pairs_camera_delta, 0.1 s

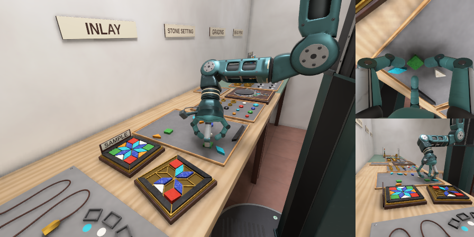R 111 82 603, 5 91 41, 25 -41 88, 46, tips 0 -31 136, 27 16 137, -27 16 137. Base. Camera 352, -5 -91 -41

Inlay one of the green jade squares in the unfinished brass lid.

position x=+0 y=+2 z=+1 grip=-2 thumb thumb_x=+0 thumb_y=+2 thumb_z=+0 index index_x=-2 index_y=-2 index_z=+0 middle middle_x=+2 middle_y=-1 middle_z=+0 | base forward=+0 left=+0 turn_left=+0.0
